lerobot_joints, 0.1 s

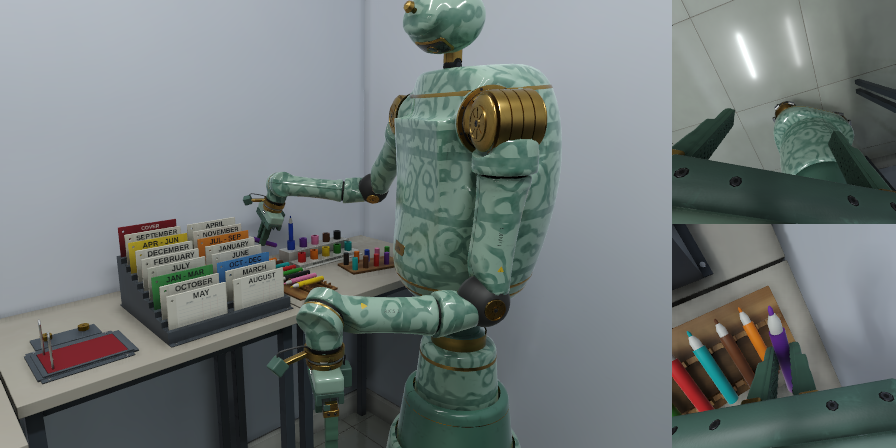R joints 7 44 11 83 57 -89 -4, 430 -601 895, 31 -27 -91, 27 -89 36, 15. L joints 2 -1 2 98 39 -119 38, 355 247 774, 0 0 -100, 0 -100 0, 110. Torso joints 413. Base. Camera 474 1032 1321, -17 -96 -23, -98 18 -1
{"right_j1.pos": 7.5, "right_j2.pos": 44.2, "right_j3.pos": 10.7, "right_j4.pos": 83.4, "right_j5.pos": 56.8, "right_j6.pos": -88.9, "right_j7.pos": -4.4, "right_grip.pos": 13, "left_j1.pos": 2.4, "left_j2.pos": -1.0, "left_j3.pos": 1.9, "left_j4.pos": 97.8, "left_j5.pos": 39.3, "left_j6.pos": -118.7, "left_j7.pos": 38.1, "left_grip.pos": 100, "t1.pos": 412.7, "forward.pos": 0.0, "left.pos": 0.0, "turn_left.pos": 0.0}

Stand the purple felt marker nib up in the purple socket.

{"right_j1.pos": -4.7, "right_j2.pos": 43.5, "right_j3.pos": 21.0, "right_j4.pos": 93.2, "right_j5.pos": 59.6, "right_j6.pos": -82.4, "right_j7.pos": -3.8, "right_grip.pos": 0, "left_j1.pos": 2.4, "left_j2.pos": -1.0, "left_j3.pos": 1.9, "left_j4.pos": 97.8, "left_j5.pos": 39.2, "left_j6.pos": -118.7, "left_j7.pos": 38.1, "left_grip.pos": 100, "t1.pos": 412.7, "forward.pos": 0.0, "left.pos": 0.0, "turn_left.pos": 0.0}
